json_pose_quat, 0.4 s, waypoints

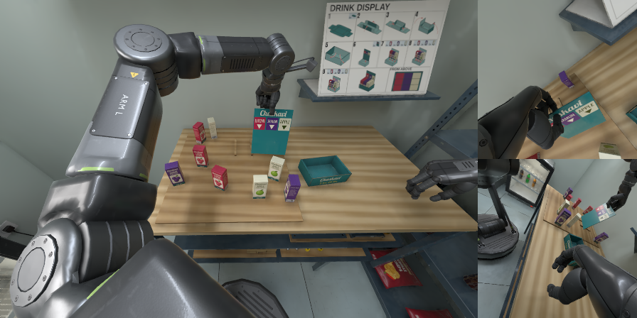R 587 -248 134, 0 -1 -100, -26 97 -1, 31, tips 15 24 124, 24 70 126, 7 70 126, -10 40 66, -22 39 60. L 592 263 232, -16 -12 -98, -80 -56 20, 0, tips 18 -42 105, 19 -56 107, 6 -45 63, -10 -43 56, -22 -42 51. Base. Head 35 43. Camera 76 47 543, 58 41 -70, 57 -82 -2
{"right": {"position": [0.587, -0.248, 0.134], "rotation": [0.000, 0.130, -0.992, 0.003], "gripper": 0.031, "thumb": [0.015, 0.024, 0.124], "index": [0.024, 0.070, 0.126], "middle": [0.007, 0.070, 0.126], "ring": [-0.010, 0.040, 0.066], "little": [-0.022, 0.039, 0.060]}, "left": {"position": [0.592, 0.263, 0.232], "rotation": [0.092, 0.883, -0.459, -0.045], "gripper": 0.000, "thumb": [0.018, -0.042, 0.105], "index": [0.019, -0.056, 0.107], "middle": [0.006, -0.045, 0.063], "ring": [-0.010, -0.043, 0.056], "little": [-0.022, -0.042, 0.051]}, "base": [0.000, 0.000, 0.000], "head": [0.602, 0.754]}

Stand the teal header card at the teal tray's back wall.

{"right": {"position": [0.587, -0.249, 0.133], "rotation": [0.001, 0.130, -0.992, 0.003], "index": [0.023, 0.070, 0.126], "little": [-0.021, 0.039, 0.059]}, "left": {"position": [0.637, 0.114, 0.249], "rotation": [0.039, 0.889, -0.456, -0.006], "thumb": [0.019, -0.048, 0.102], "index": [0.020, -0.049, 0.103], "middle": [0.006, -0.044, 0.063], "ring": [-0.011, -0.042, 0.056], "little": [-0.021, -0.041, 0.052]}}
